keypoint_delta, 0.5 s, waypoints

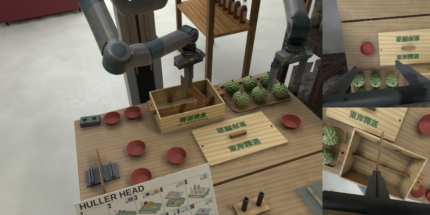R 71 800 1074, 0 100 0, -88 0 -47, 3. L 473 744 956, 0 100 0, -93 0 -36, 128. Base. Camera 1692, -5 66 75, 100 8 0

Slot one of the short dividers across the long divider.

R519500519498499498506500502 L500500500 B500500500
